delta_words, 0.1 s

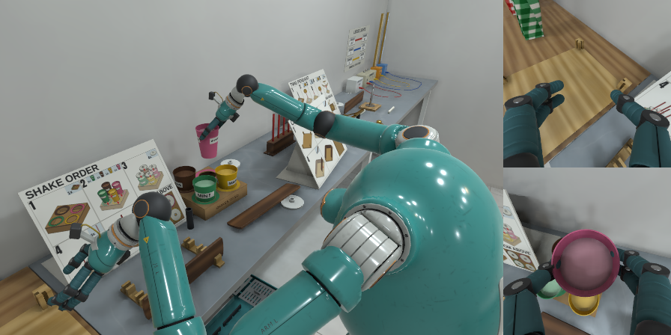R -156 468 1137, -61 77 20, 31 -1 95, 71, tips 0 -47 146, 12 42 147, -12 41 147. L -367 519 474, -76 61 -20, -26 -1 97, 69, tips 0 44 146, 12 -42 147, -12 -42 147. Base. Camera 722, 0 48 88, 100 0 0

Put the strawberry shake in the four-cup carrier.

R left 13 down 9 away 27 tipaway 0 close 15t500520498i500482498m500482498 L down 1 open 1t500500500i500500500m500500500 B500500500
